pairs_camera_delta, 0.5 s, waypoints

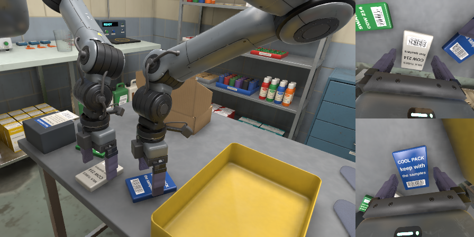R -71 153 609, -7 89 44, 43 43 -79, 94. L -213 127 633, -8 89 44, 79 33 -52, 94. Base. Camera 451, 7 -89 -45

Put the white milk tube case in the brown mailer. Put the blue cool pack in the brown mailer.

R: position x=-1 y=+18 z=+13 rotation rx=+0.1 ry=+0.0 rz=+0.0 grip=-1 | L: position x=-5 y=+22 z=+7 rotation rx=+0.0 ry=+0.2 rz=-0.5 grip=-6 | base forward=+0 left=+0 turn_left=+0.0
